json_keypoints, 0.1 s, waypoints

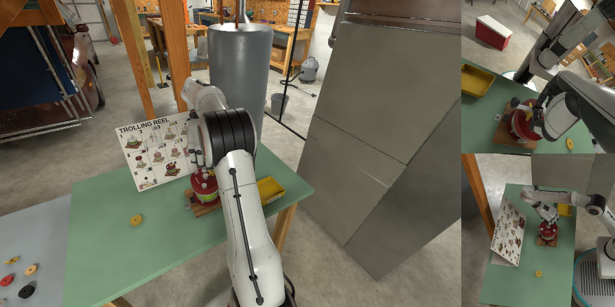R 533 -150 183, -2 2 -100, -95 30 2, 1, tips 25 49 155, 26 80 157, 9 62 101, -14 57 90, -30 56 81. Base. Camera 13 108 722, 64 -43 -63, -56 -83 0
{"arm": {"points": [535.2, -152.8, 302.5, 542.8, -153.4, 182.3, 523.2, -147.1, 182.8], "thumb": [24.6, 48.9, 154.8], "index": [25.9, 79.8, 156.9], "middle": [8.6, 62.0, 101.5], "ring": [-13.8, 56.9, 90.4], "little": [-30.2, 55.9, 81.4]}, "base": [0.0, 0.0, 0.000]}

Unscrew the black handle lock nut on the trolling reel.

{"arm": {"points": [529.7, -153.4, 302.9, 538.3, -147.2, 182.9, 521.5, -158.3, 182.8], "thumb": [24.6, 54.9, 152.8], "index": [27.8, 71.6, 153.9], "middle": [8.7, 62.1, 94.7], "ring": [-13.7, 58.0, 84.0], "little": [-29.9, 57.6, 76.1]}, "base": [0.5, -1.0, 0.000]}
